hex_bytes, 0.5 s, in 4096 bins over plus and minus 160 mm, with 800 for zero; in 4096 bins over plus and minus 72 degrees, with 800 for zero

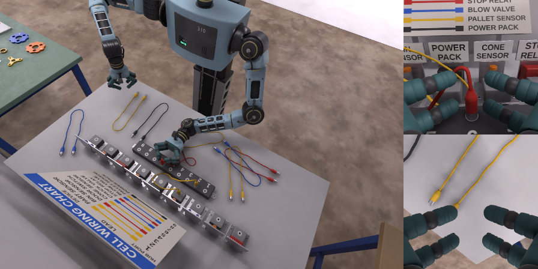R -337 805 786, 0 100 0, -95 0 -31, 25, tips 19 -21 109, 19 21 109, -19 21 109, -19 -21 109. L -125 857 405, -54 1 -84, -84 3 54, 26, tips 19 21 109, 19 -21 109, -19 -21 109, -19 21 109. Base. Camera 930, 5 84 54, 100 -6 0

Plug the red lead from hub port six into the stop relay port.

800800800800800800C5B800800800800800800800800800800800800A887F84686AE7D8780A9180088984D80077885280076D85280088F859800800800
